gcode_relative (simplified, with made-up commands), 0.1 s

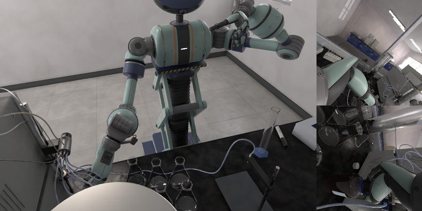R 641 -511 968, -10 -71 -70, 99 -13 0, 28, tips 15 25 124, 24 69 126, 6 66 125, -10 41 57. L 421 41 1327, 23 -93 -28, -97 -25 4, 96, tips 15 12 123, 21 -106 124, 4 -106 125, -13 -107 122. Camera 1117 -346 1594, -79 15 -60, 23 97 -6

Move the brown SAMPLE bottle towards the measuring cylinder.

T1 G91 G1 X0.3 Y2.5 Z5.2 A0.0 B0.0 C1.0 S12.4
T1 M100 (index) -0.3 -1.0 -0.8
T2 G91 G1 X0.1 Y0.0 Z-3.0
